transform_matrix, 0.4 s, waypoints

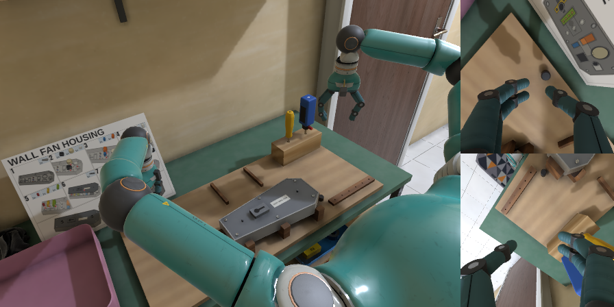R 481 -296 240, 0 -1 -100, 73 69 -1, 66, tips 0 -42 145, 12 41 146, -12 41 146. L 637 298 77, -3 2 -100, 73 -68 -4, 25, tips 0 22 146, 12 -21 147, -12 -20 147. Base. Camera -51 397 736, 70 -38 -60, -53 -85 -7
right matrix: -0.686 0.727 -0.003 0.481 0.727 0.686 -0.010 -0.296 -0.005 -0.009 -1.000 0.240; gripper: 0.066; thumb: 0.000 -0.042 0.145; index: 0.012 0.041 0.146; middle: -0.012 0.041 0.146
left matrix: 0.678 0.735 -0.033 0.637 0.735 -0.677 0.019 0.298 -0.008 -0.037 -0.999 0.077; gripper: 0.025; thumb: 0.000 0.022 0.146; index: 0.012 -0.021 0.147; middle: -0.012 -0.020 0.147
base: 0.000 0.000 0.000

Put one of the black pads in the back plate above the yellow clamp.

right matrix: -0.854 0.521 -0.005 0.431 0.521 0.854 -0.006 -0.292 0.001 -0.007 -1.000 0.190; middle: -0.012 0.042 0.146
left matrix: 0.708 0.706 -0.022 0.659 0.706 -0.708 0.023 0.293 0.001 -0.032 -1.000 0.057; index: 0.012 -0.020 0.147
